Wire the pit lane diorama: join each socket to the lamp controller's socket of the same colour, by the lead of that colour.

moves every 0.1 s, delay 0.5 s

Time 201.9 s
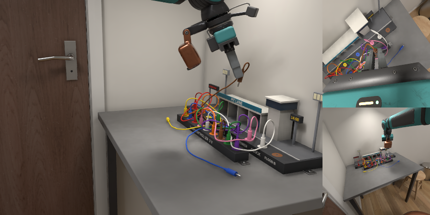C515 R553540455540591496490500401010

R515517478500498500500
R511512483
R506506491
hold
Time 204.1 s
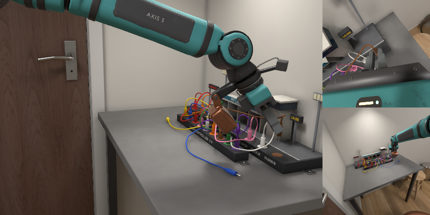C515 R573571436557582498495500400010

R499511500
R499509500500500501500
R499504500
R499499500500500502500
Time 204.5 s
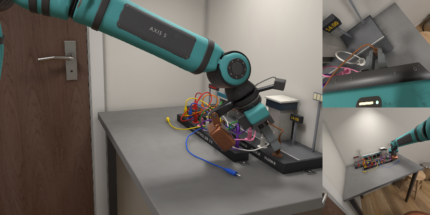C515 R573580436557582498495500400010

R499498500
hold
hold
hold
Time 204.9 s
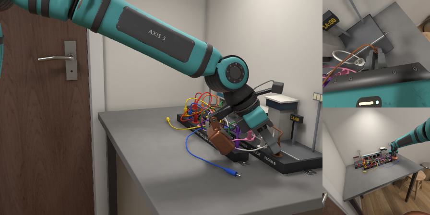C515 R573581436559581498496500400010

hold
hold
R499497500
hold
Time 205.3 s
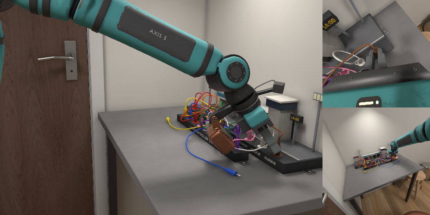C515 R573581436558582497496500400010

hold
R499497500500500500510
R499497500500500500509
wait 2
R499499500
hold
R497496500
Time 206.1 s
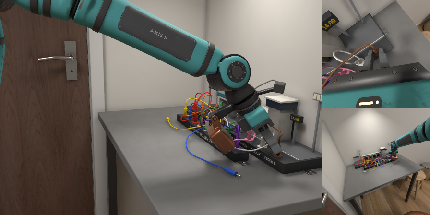C515 R573581436557582498496500400020

R494491500
R487482501
R479470501
R470458502
R463447502
R457444509500504502500
